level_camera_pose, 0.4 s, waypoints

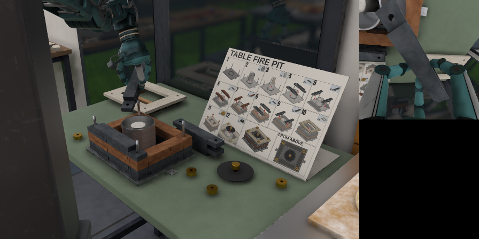R -141 425 1162, 7 96 28, -36 -24 90, 40, tips 0 -25 151, 30 17 153, -22 13 151. Base. Camera 603, -1 44 90, 100 2 0
R465606540507596528464476590040t500500500i500500500m500500500 B500500500

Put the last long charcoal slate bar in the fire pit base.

R471606539510595530524468592025t500507498i479489492m511495496
